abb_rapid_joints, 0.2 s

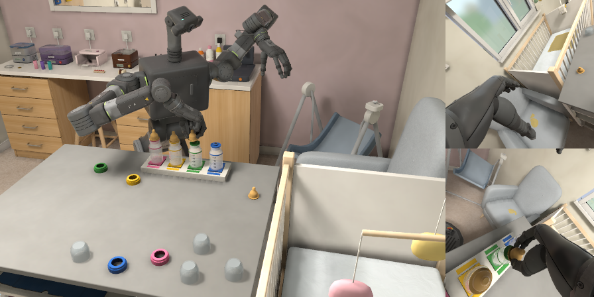R joints 94 46 -66 116 98 -73 -4, 421 -76 170, 0 0 -100, 25 97 0, 23, tips 15 25 124, 24 63 126, 6 64 125, -10 42 56, -22 42 51. L joints 19 129 27 126 102 -67 63, 401 289 346, 17 4 -98, -96 -20 -17, 96, tips 15 12 123, 21 -106 124, 4 -106 125, -13 -107 122, -28 -104 102. Torso joints 185. Base. Camera 1711 -570 848, -79 38 -47, 44 90 -2
T_ROB_R: MoveAbsJ [93.8,45.6,-66.1,116.5,98.5,-72.7,-4.1], vmax, fine, tool0;
T_ROB_R: g_MoveTo 23.0;
T_ROB_R: Set_thumb [15.3,25.4,124.2];
T_ROB_R: Set_index [24.3,62.7,125.6];
T_ROB_R: Set_middle [6.3,64.1,125.3];
T_ROB_R: Set_ring [-10.3,42.1,56.1];
T_ROB_R: Set_little [-22.0,41.9,51.2];
T_ROB_L: MoveAbsJ [19.4,129.2,26.8,125.6,102.4,-67.3,62.6], vmax, fine, tool0;
T_ROB_L: g_MoveTo 96.0;
T_ROB_L: Set_thumb [15.0,12.0,123.1];
T_ROB_L: Set_index [21.1,-105.6,124.2];
T_ROB_L: Set_middle [4.0,-106.2,125.3];
T_ROB_L: Set_ring [-12.6,-106.9,121.5];
T_ROB_L: Set_little [-28.2,-104.4,102.2];
Set_torso [185.3];
Set_base [0.0,0.0,0.0];

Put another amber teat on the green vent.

T_ROB_R: MoveAbsJ [94.1,45.0,-67.7,117.0,97.7,-71.1,-2.9], vmax, fine, tool0;
T_ROB_R: g_MoveTo 8.3;
T_ROB_R: Set_thumb [16.1,37.2,121.6];
T_ROB_R: Set_index [23.1,56.5,124.0];
T_ROB_R: Set_middle [6.1,59.2,123.7];
T_ROB_R: Set_ring [-10.7,42.4,55.7];
T_ROB_R: Set_little [-21.6,41.9,51.2];
T_ROB_L: MoveAbsJ [19.3,129.1,26.7,125.7,102.3,-67.1,62.8], vmax, fine, tool0;
Set_torso [186.2];
Set_base [0.0,0.1,0.0];
